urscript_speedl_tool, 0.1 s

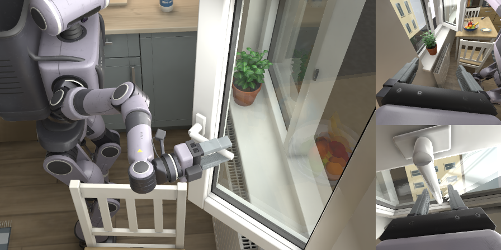R 115 888 676, 92 -1 39, 0 -100 -1, 46. L -22 994 1643, 42 37 -83, -90 30 -32, 94. Camera 2257, 2 76 65, 100 -3 0

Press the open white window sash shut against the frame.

speedl(in_tool([0.000, 0.000, -0.001, 0.00, 0.00, 0.00]), a=5) # right
rq_move(130) # right
speedl(in_tool([0.000, 0.000, 0.000, 0.00, 0.00, 0.00]), a=5) # left
rq_move(0) # left
